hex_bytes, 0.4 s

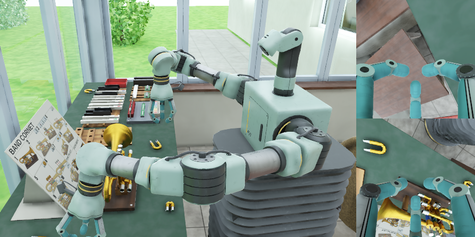R -61 516 1098, 0 100 0, 4 0 -100, 31, tips 0 -24 147, 21 12 147, -20 12 147. L -257 640 601, -23 96 -15, -8 13 99, 24, tips 0 20 133, 17 -10 132, -17 -10 133. Base. Camera 735, 0 43 90, 100 0 0

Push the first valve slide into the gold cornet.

8018037FF800800800C65800800800800800800800800800803800803800800800D4D8008008008008008008008008009CFAD25D5
